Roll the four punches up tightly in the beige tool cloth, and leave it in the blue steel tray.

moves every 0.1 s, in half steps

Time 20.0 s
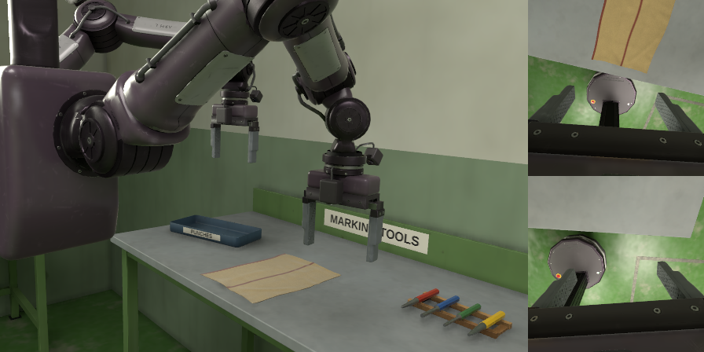C509 R534559430500600500576500435110e503469364 L484533522500600500576500435110e407459513

R496498499 L496498499
B500499503
B501495511
R497498500 B503490522
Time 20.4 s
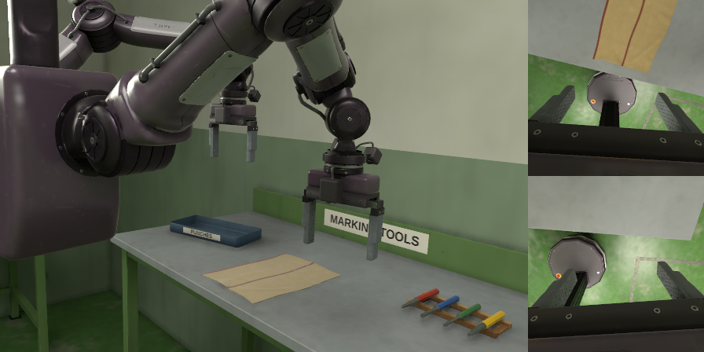C509 R535559433500600500577500437110e505469365 L483533523500600500577500437110e407459512

B504485533
B505481542
B506477551
B507473559
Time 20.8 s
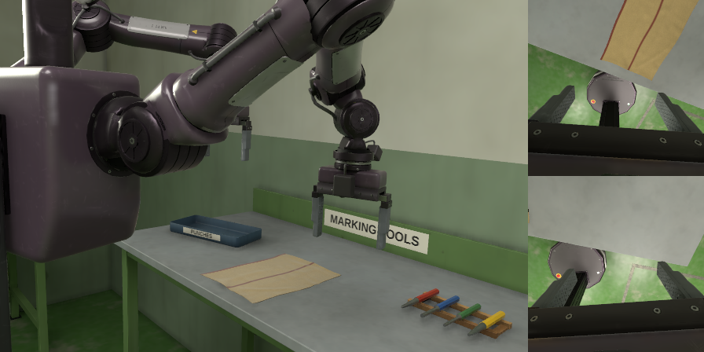C509 R541559448500600500586500448110e519469376 L477533530500600500585500448110e404459509

B508470566
B509469571
L497500500 B510468574
B510466576
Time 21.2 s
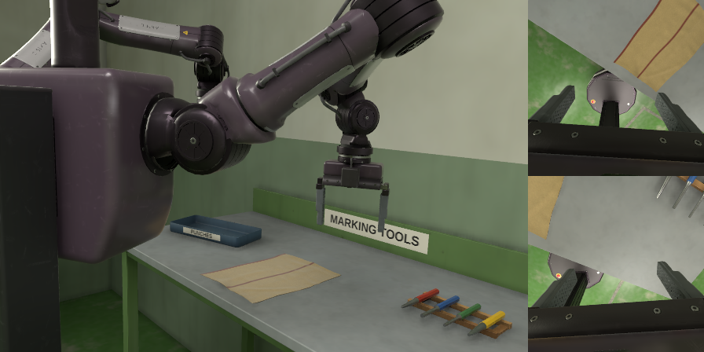C509 R546559473500600500595500468110e540469397 L466533539500600500595500468110e399459502

B510466576
B510466575
B510468572
B509470569
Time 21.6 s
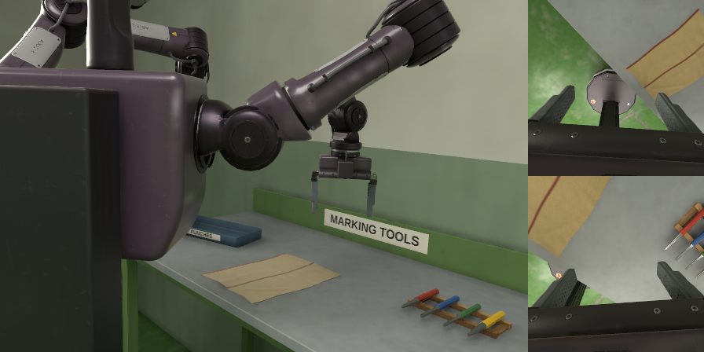C509 R546559500500600500600500491110e558469425 L453533546500600500600500491110e395459494

B508472563
B507475556
B506479547
B504483538
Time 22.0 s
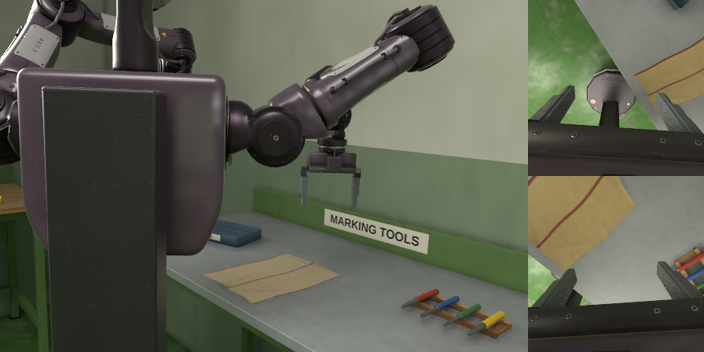C509 R542559519500600500600500507110e566469448 L442533549500600500600500507110e394459488

B503487528
B502492517
B501497507
hold
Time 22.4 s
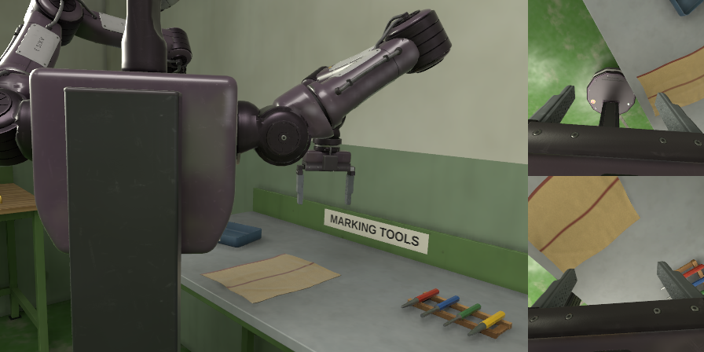C509 R540559524500600500599500512110e568469456 L439533549500600500599500512110e394459486

hold
hold
hold
hold
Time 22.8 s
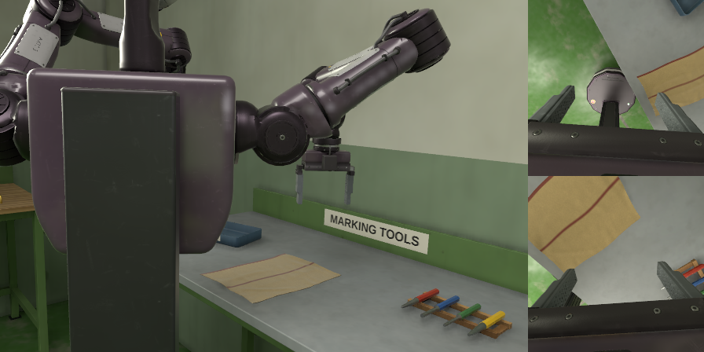C509 R540559524500600500599500512110e568469456 L439533549500600500599500512110e394459486

R511504492500506500480e496492496
R525510483500512500500e494488486
R544518473500520500500e504502473
R559528463501528499500e514516463
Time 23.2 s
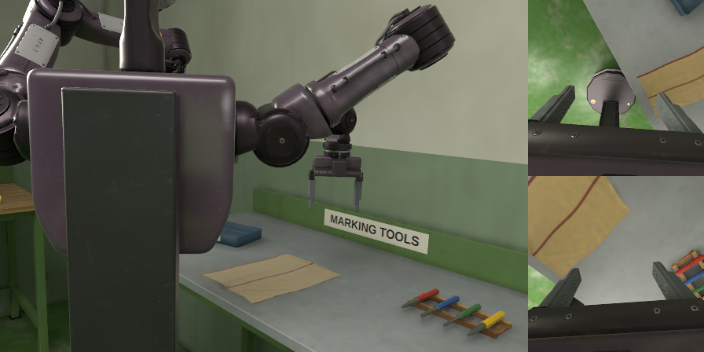C509 R548563520500600500600500500091e568469452 L439533549500600500599500512110e394459486

R569532459501532499500e516518462
R575534459500534500500e510512465
R574534461500534500500e506510469
R571532461499534499500e507514470
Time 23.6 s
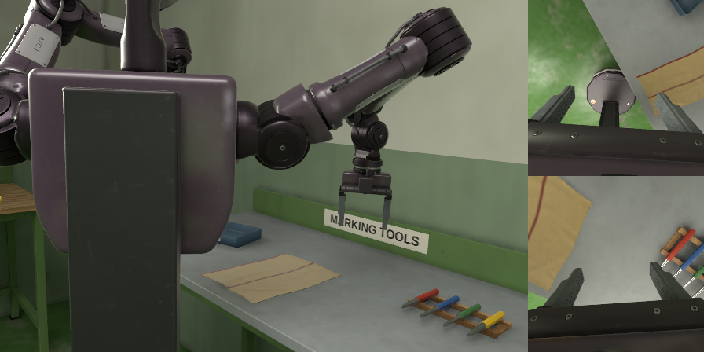C509 R565571511499600500597501474090e570472442 L439533549500600500599500512110e394459486

R571532461500534497500
R571534458501534499500
R572534459500534500500
R572532459500534500500
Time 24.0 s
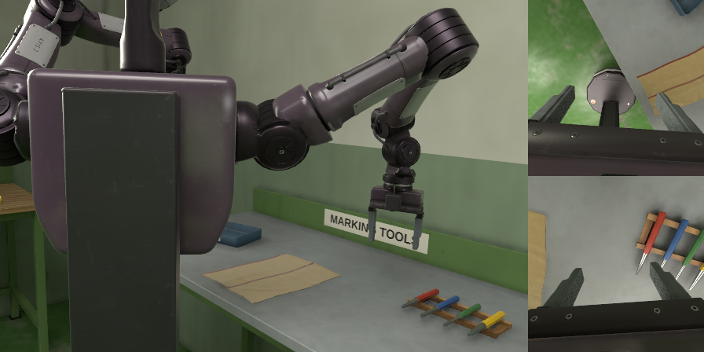C509 R581579502499600500586501449090e571473437 L439533549500600500599500512110e394459486

R572532459499534499500
R572532462500534497500
R569532462501532499500
R565530463500530500500
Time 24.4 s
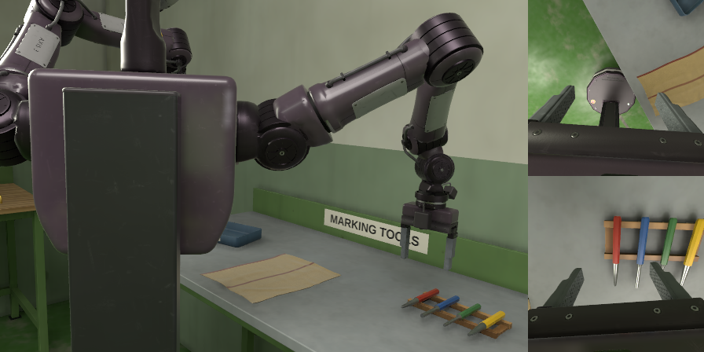C509 R597586494499600500570500429090e572476435 L439533549500600500599500512110e394459486

R550522470500524500500
R531514480501516499500
R513506490
R501500496
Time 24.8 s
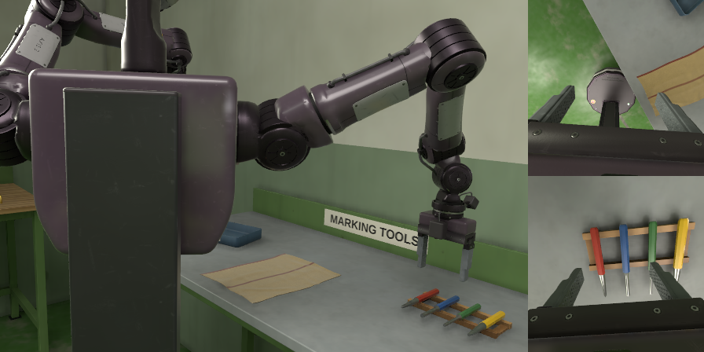C509 R604590491499600501563501422090e573478435 L439533549500600500599500512110e394459486

R499496499499500499500
hold
hold
hold
hold
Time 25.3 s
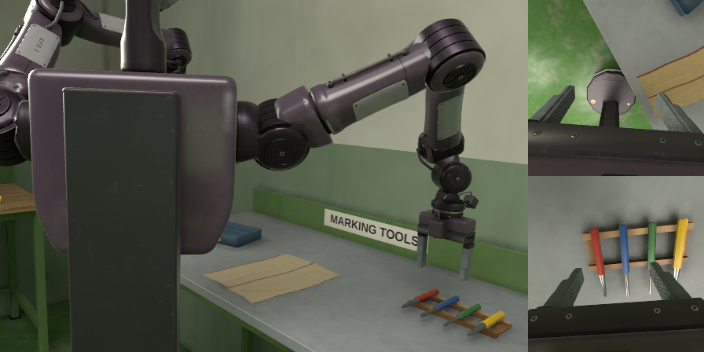C509 R604590491500600500563500422090e573478435 L439533549500600500599500512110e394459486

R497498494
R496496496
R497496497
hold
hold
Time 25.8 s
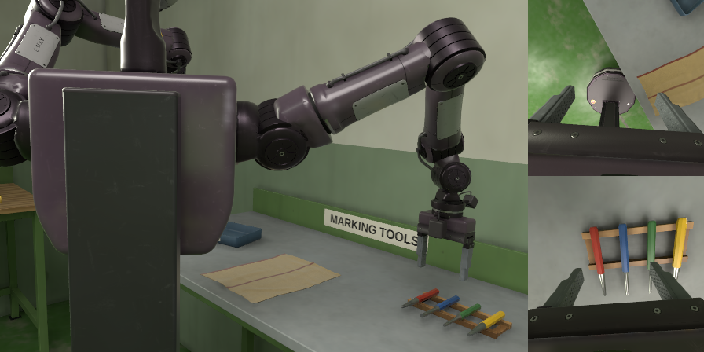C509 R603589491500600500563500422090e573477435 L439533549500600500599500512110e394459486

R494512500
R492526503
R489546508
R490560510
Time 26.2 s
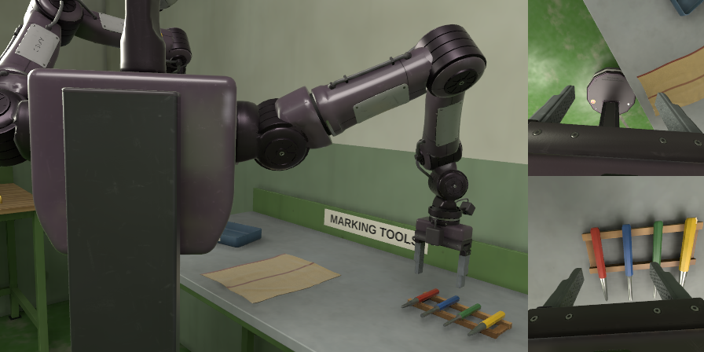C509 R602595492500600500563500422090e575481437 L439533549500600500599500512110e394459486

R492560506500498500500
R493548501501498499460
R496532499501500499460
R499516499501500499460
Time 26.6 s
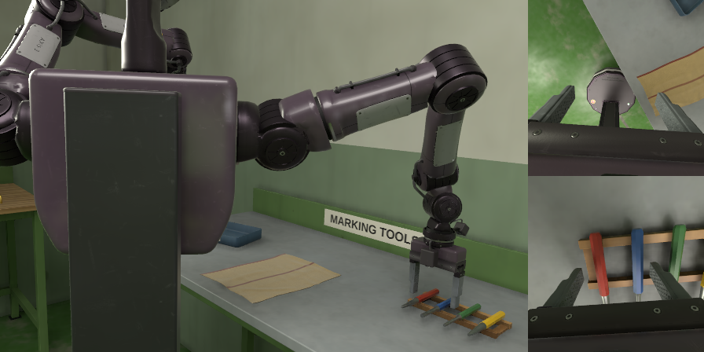C509 R601607493500600500564500423089e578487441 L439533549500600500599500512110e394459486

R499506496500500500460
R497500497500500500460
R499498499501500501460
R499498499501500501460
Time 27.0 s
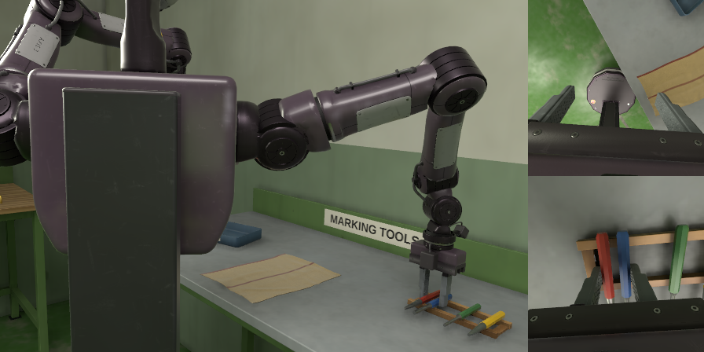C509 R601608493500600500564500423031e578487441 L439533549500600500599500512110e394459486

R499498499500500500470
hold
hold
hold
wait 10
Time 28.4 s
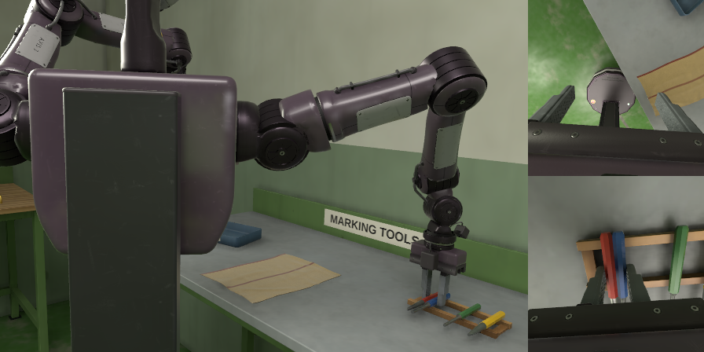C509 R601608493500600500564500423027e578487441 L439533549500600500599500512110e394459486

R496486499
R490474501
R475458506501498499500
R456450513500494500500
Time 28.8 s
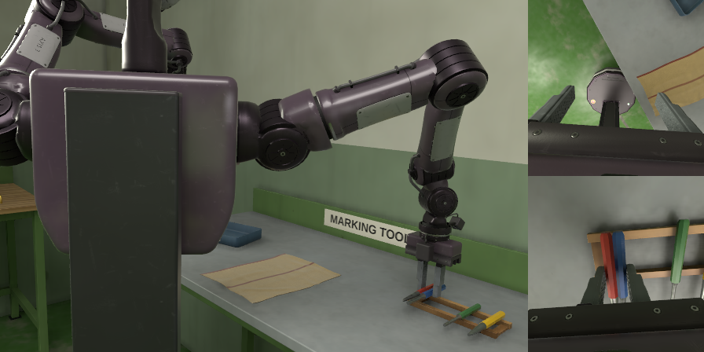C509 R599603494500600500564500423027e577485439 L439533549500600500599500512110e394459486

R441458520500486500500
R431476524500476500500
R429490525500470500500
R431496524500466500500
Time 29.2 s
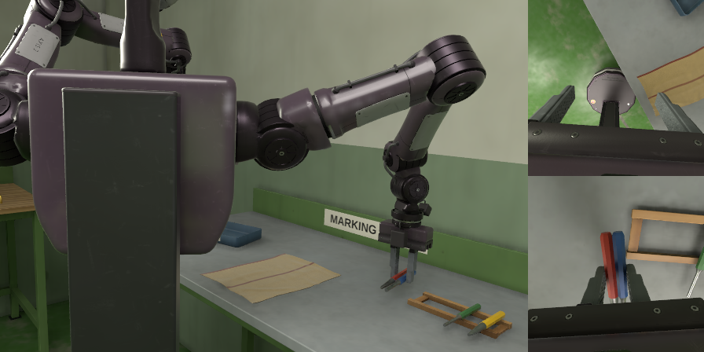C509 R584597500500600500576500435027e576483439 L439533549500600500599500512110e394459486

R431498524500466500500
R429496525500466500500
R429496525500464500500
R428496524500464500500
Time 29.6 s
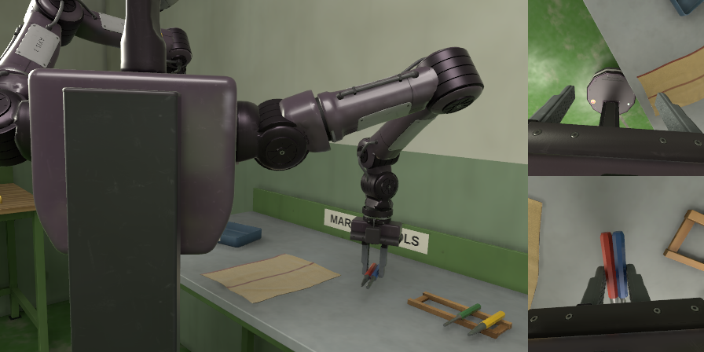C509 R569598506500600500591500458027e578487444 L439533549500600500599500512110e394459486

R431496524500466500500
R431496524500466500500
R429498525500464500500
R429498525500464500500
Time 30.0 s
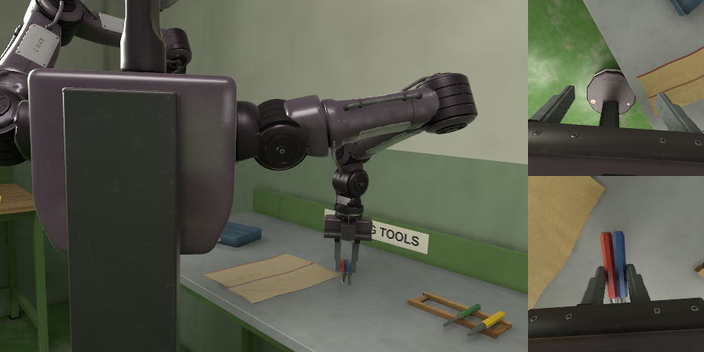C509 R552598513500600500599500488027e580496451 L439533549500600500599500512110e394459486

R431496524501466501500
R433496521500468500500
R453496515500478500500
R476496507500488500500
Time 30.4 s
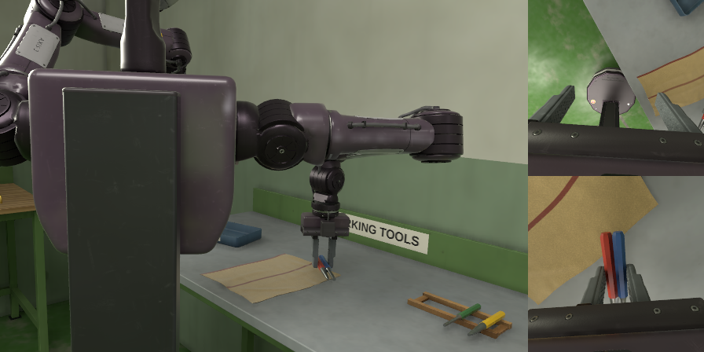C509 R540597518500600500600500508027e581511459 L439533549500600500599500512110e394459486

R486498503500492500500
R486498503500494500500
R484498501501494501500e499514513
R484496501500494500500e497502514 Le506502503
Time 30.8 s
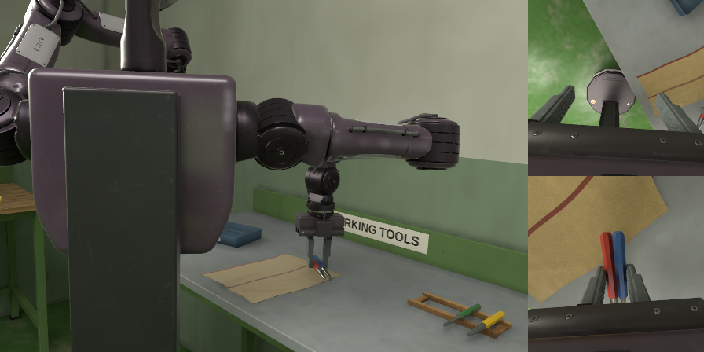C509 R538598518499600500599501513027e580515461 L439533549500600500599500512110e394459486

R486496503500494500500e499502518
R484494504500492500500e497504520
R484494504501492499500e497504520
R484496501500494500500e497502520
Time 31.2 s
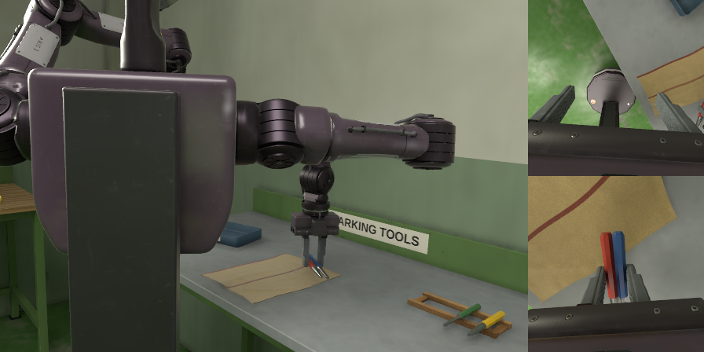C509 R534598520500600500598500519027e580515464 L439533549500600500599500512110e394459486

R472496508500488500500e491498531 Le506504503
R450496518500476500500e483500557
R433494524501466499500e476500569
R428496524501464499500e469500573
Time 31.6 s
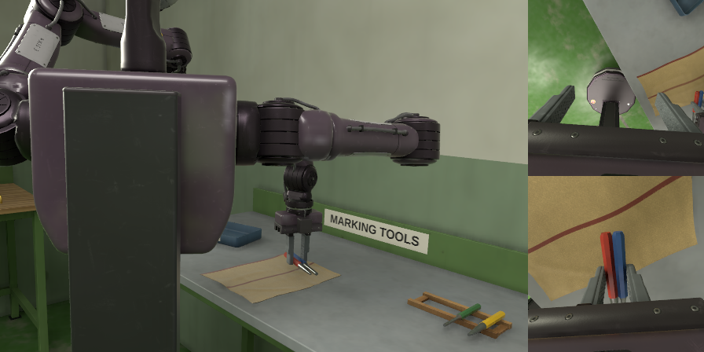C509 R523598524500600500592500538027e576515474 L439533549500600500599500512110e394459486

R429496525500466500500e465498572
R431498524500466500500e462490569
R431506524501470501500e457484568
R431520524501478501500e453484566
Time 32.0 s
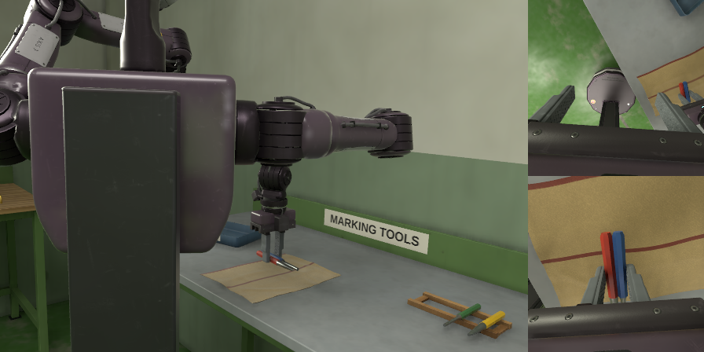C509 R508599530500600500581500559027e568513489 L439533549500600500599500512110e394459486

R441530520500486500500e455484559
R459528513e463488542
R476518507e479494524
Re489496511
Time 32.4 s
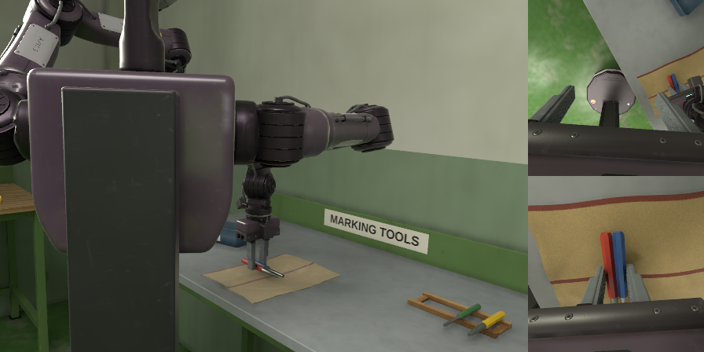C509 R500605533500600500578500562027e560511499 L439533549500600500599500512110e394459486

hold
hold
hold
hold
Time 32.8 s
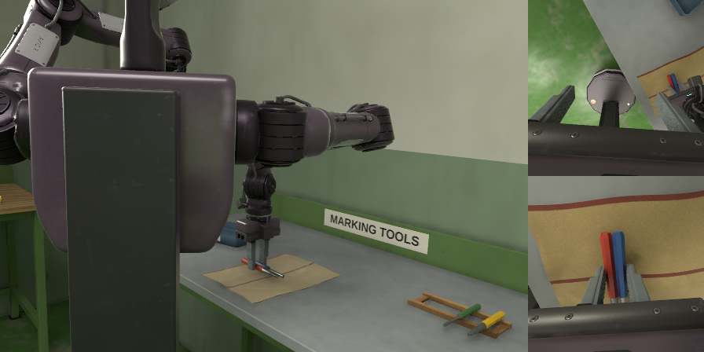C509 R500605533500600500578500562027e560510499 L439533549500600500599500512110e394459486

hold
hold
hold
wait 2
R497504497
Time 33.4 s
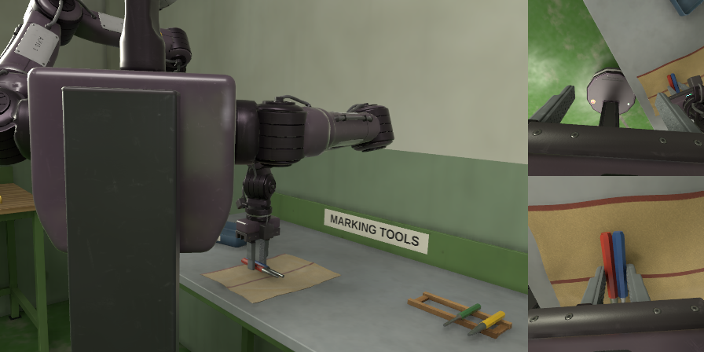C509 R500605533500600500578500562027e560510499 L439533549500600500599500512110e394459486

R497512497
R497518497
R499518499
R497514497
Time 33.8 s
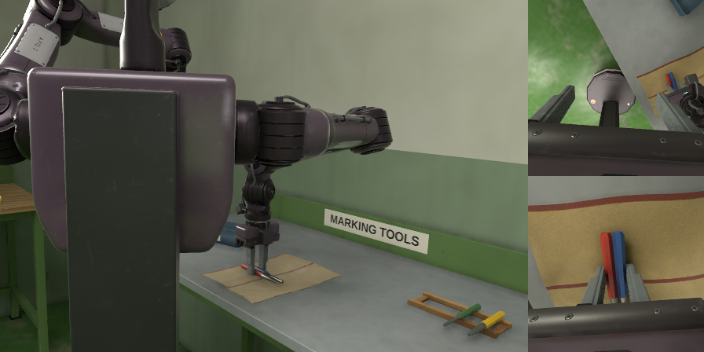C509 R500609533500600500578500562027e559512500 L439533549500600500599500512110e394459486

R497506497500500500511
R499500499
hold
hold
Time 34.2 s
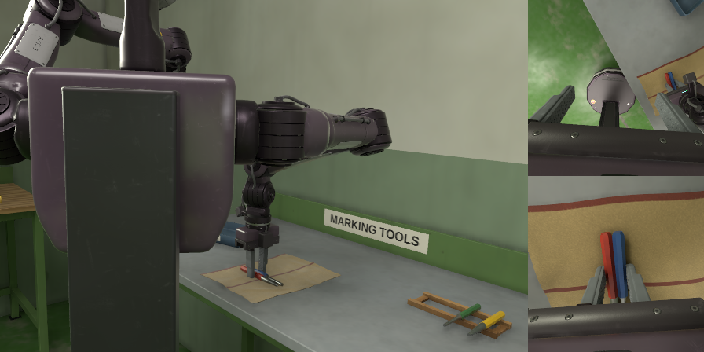C509 R500611533500600500578500562034e559513500 L439533549500600500599500512110e394459486

hold
hold
hold
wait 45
R500486497
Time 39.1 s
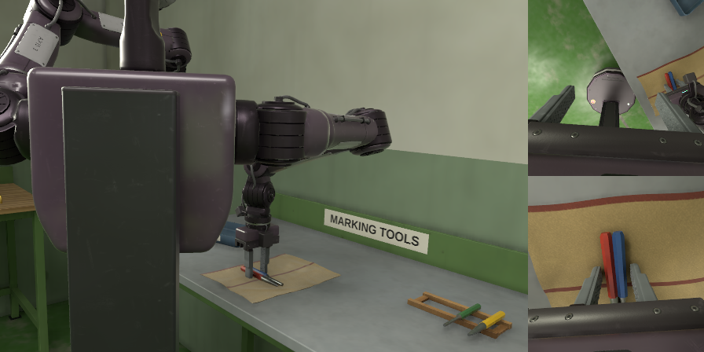C509 R500610533500600500578500562038e559513500 L439533549500600500599500512110e394459486

R504472493500500500540
R521456484500500500540
R541448476500502500540
R562454466500510500540
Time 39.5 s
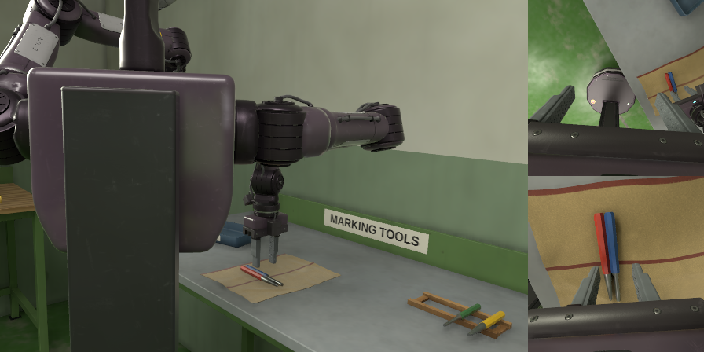C509 R507601530500600500579500561051e564510494 L439533549500600500599500512110e394459486

R578468456500520500540
R584482453500528500533
R586490453500534500500
R585494455500536500500
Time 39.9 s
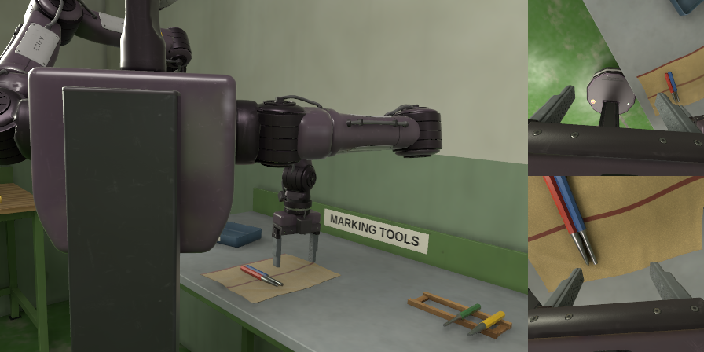C509 R524597521499600500590501544091e577511473 L439533549500600500599500512110e394459486

R585496455500536497500
R586496453499536499500
R586496453500538500500
R588496452500538500500
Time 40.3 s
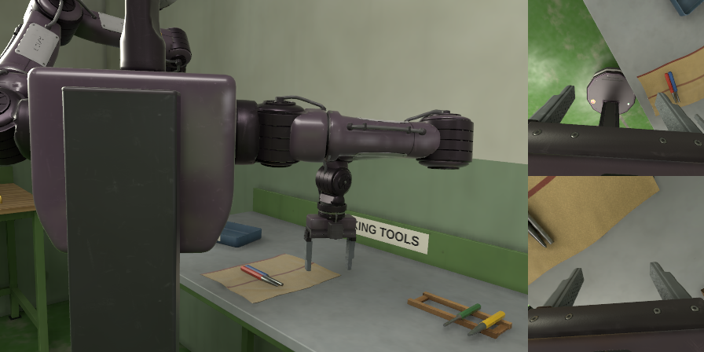C509 R546597510499600501599501513091e582513450 L439533549500600500599500512110e394459486

R585496452499536499500
R585496452499536499500e496488425 Le506504503
R586496453500536500500e492470432 Le506506503
R586494453500536500500e487460442
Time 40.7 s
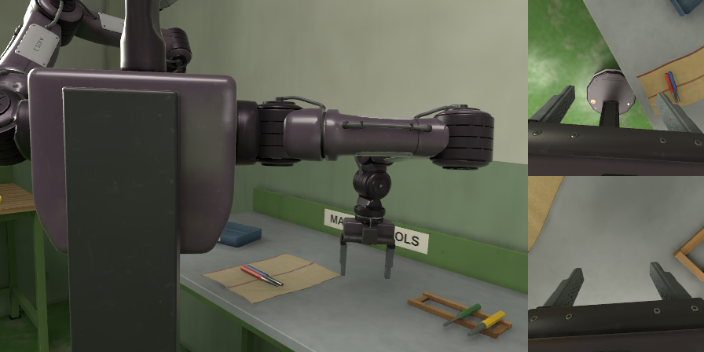C509 R565596499499600500599501485091e581511432 L439533549500600500599500512110e394459486

R586494453501536499500e485452453
R586496453501536499500e485448465
R586494453500536500500e484440479
R588494455500536500500e486450483
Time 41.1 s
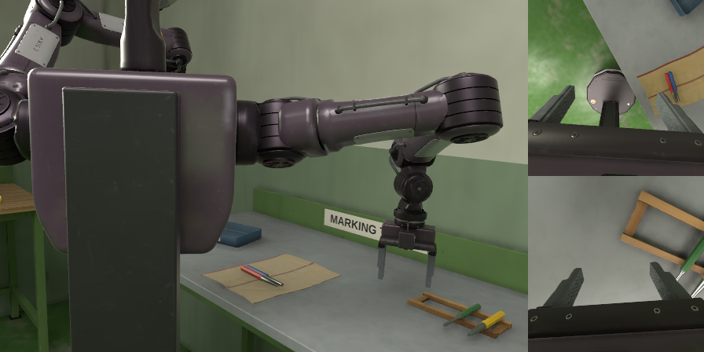C509 R585595489499600500591501458091e577499422 L439533549500600500599500512110e394459486

R586496453500536497500
R586494453500538497500
R586494453500538500500
R584496453500536500500
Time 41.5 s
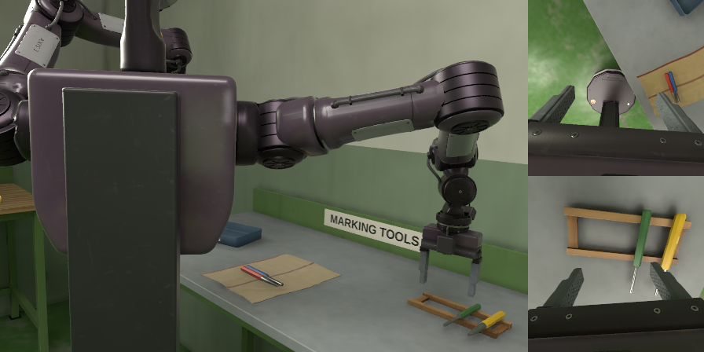C509 R605594480500600500575500434091e575495418 L439533549500600500599500512110e394460486

R581496456500534500500
R562496466500526500500
R540496477500516497500
R517496486500508497500
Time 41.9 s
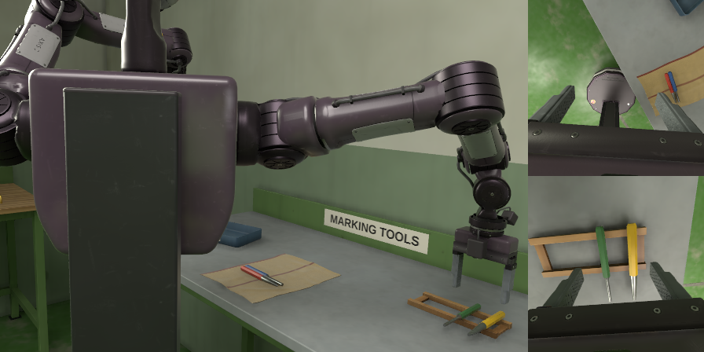C509 R618594473500600500563500422091e575495419 L439533549500600500599500512110e394460486

hold
R499498499500500500500
hold
hold
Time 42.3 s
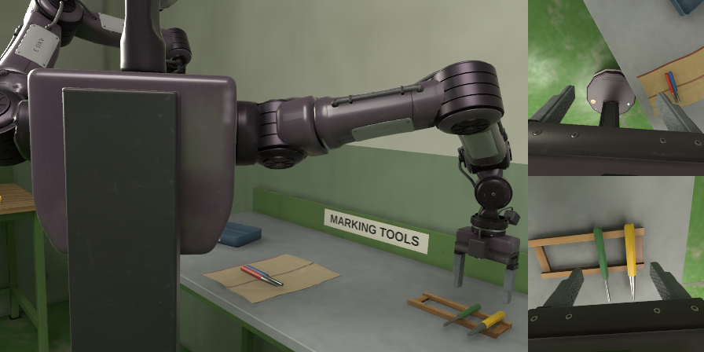C509 R618594473500600500562500422091e575495419 L439533549500600500599500512110e394460486

R499508499500500500497
R499520499500498500500
R499534499
R499544499500498500500
